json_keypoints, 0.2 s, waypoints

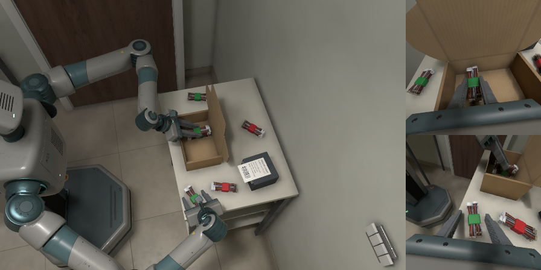R 628 -190 22, -17 66 -73, 97 25 0, 70. L 676 93 52, 76 9 -64, 11 -99 0, 34. Base. Camera 571 -599 1296, 9 47 -88, 99 -13 3
{"right": {"points": [648.2, -269.4, 109.9, 584.3, -201.2, 22.3, 671.2, -178.7, 22.4]}, "left": {"points": [584.7, 82.5, 128.9, 679.3, 65.9, 52.0, 673.2, 119.5, 52.0]}, "base": [0.0, 0.0, 0.000]}

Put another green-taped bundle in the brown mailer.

{"right": {"points": [648.2, -269.6, 109.9, 584.3, -201.4, 22.3, 671.2, -178.9, 22.4]}, "left": {"points": [585.3, 82.5, 128.5, 679.2, 71.0, 51.5, 674.1, 115.1, 51.5]}, "base": [0.1, 0.0, 0.000]}
